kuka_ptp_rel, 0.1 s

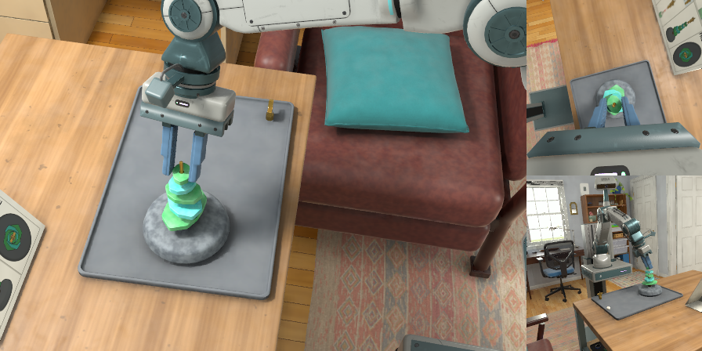R joints 13 45 10 65 16 71 86, 700 -2 1034, 5 37 -93, 99 -12 0, 26. Torso joints 520. Camera 526 542 1747, 7 -61 -79, -98 -17 4

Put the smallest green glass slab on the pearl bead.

PTP_REL {A1 0.00, A2 0.06, A3 0.00, A4 -0.05, A5 0.01, A6 0.02, A7 -0.01}
GRIP(41.5)
